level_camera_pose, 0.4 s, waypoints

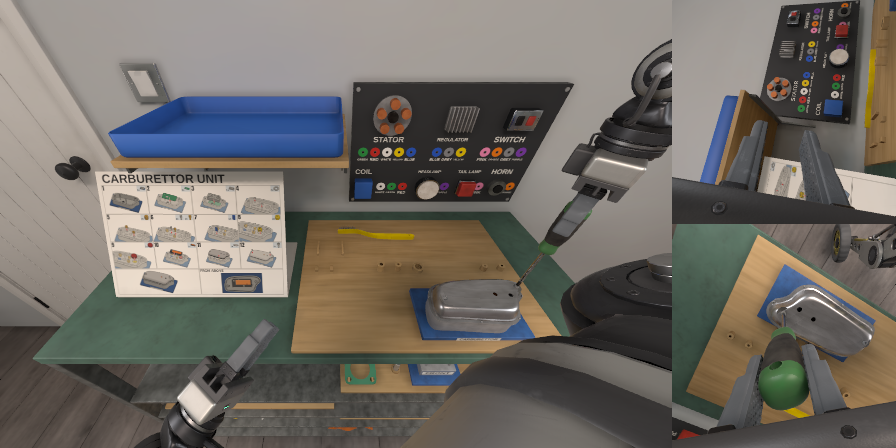R 372 247 300, -1 100 -1, -73 -1 -68, 32. L -111 382 189, 60 -30 74, 0 93 37, 30. Base. Head -33 40. Camera 523, 0 64 77, 100 0 0
R593562325499600499427499432032 L472596297560470574500593537030 B500500500 E500500

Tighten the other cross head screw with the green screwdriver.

R593560325500600499492499400022
